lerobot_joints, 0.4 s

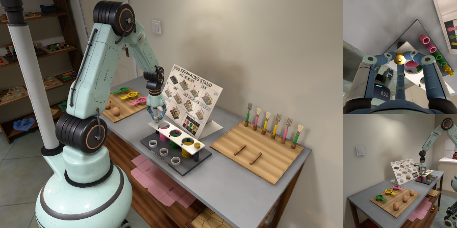R joints -17 26 117 -2 32 97, 407 131 934, 0 1 -100, 22 -98 -1, 20, tips 0 -18 146, 15 9 146, -15 11 145. Torso joints 309. Base. Camera -199 -613 1596, 58 60 -55, 71 -70 -2
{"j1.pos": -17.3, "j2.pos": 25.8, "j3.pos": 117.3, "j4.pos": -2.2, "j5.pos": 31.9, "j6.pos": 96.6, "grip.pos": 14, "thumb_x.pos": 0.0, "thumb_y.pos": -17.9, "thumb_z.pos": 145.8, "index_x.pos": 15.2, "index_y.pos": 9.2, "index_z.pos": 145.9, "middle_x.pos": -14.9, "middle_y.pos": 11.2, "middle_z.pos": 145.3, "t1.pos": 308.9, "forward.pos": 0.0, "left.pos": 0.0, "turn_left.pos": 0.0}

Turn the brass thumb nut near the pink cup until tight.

{"j1.pos": -17.5, "j2.pos": 25.6, "j3.pos": 117.6, "j4.pos": -3.0, "j5.pos": 31.8, "j6.pos": 138.8, "grip.pos": 4, "thumb_x.pos": 0.0, "thumb_y.pos": 0.4, "thumb_z.pos": 136.5, "index_x.pos": -9.9, "index_y.pos": -1.9, "index_z.pos": 129.9, "middle_x.pos": 3.7, "middle_y.pos": -6.1, "middle_z.pos": 131.1, "t1.pos": 308.9, "forward.pos": 0.0, "left.pos": -0.1, "turn_left.pos": 0.0}
